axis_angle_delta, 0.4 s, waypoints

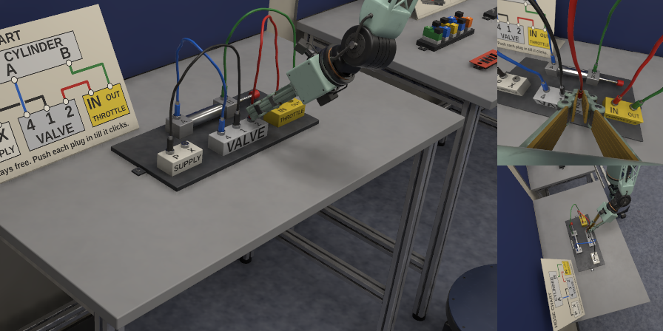R 681 -547 86, 10 -72 -69, -99 -13 -2, 11. Camera 1991 543 977, -65 -55 -52, -68 73 8

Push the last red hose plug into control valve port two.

position: 0.0 -0.1 0.1; rotation: -0.27 -0.80 0.53 0.1; gripper: 2.7
